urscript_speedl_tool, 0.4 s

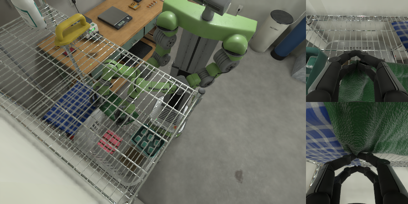R -291 909 465, -42 75 -52, 81 4 -59, 1, tips 18 -8 143, 18 9 143, -18 5 142, -18 -5 142. L -134 905 347, -42 71 -57, -81 0 59, 0, tips 18 3 146, 18 -5 147, -18 -9 144, -18 8 144. Camera 2078, 6 88 47, 100 -7 0

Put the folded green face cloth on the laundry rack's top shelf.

speedl(in_tool([-0.032, -0.001, -0.040, 0.00, 0.00, 0.00]), a=5) # right
rq_move(255) # right
set_thumb([0.000, 0.000, 0.000]) # right
set_index([0.000, 0.000, 0.000]) # right
set_middle([0.000, 0.000, 0.000]) # right
set_ring([0.000, 0.000, 0.000]) # right
speedl(in_tool([0.034, -0.003, -0.039, 0.00, 0.00, 0.00]), a=5) # left
rq_move(255) # left
set_thumb([0.000, 0.000, 0.000]) # left
set_index([0.000, 0.000, 0.000]) # left
set_middle([0.000, 0.000, 0.000]) # left
set_ring([0.000, 0.000, 0.000]) # left
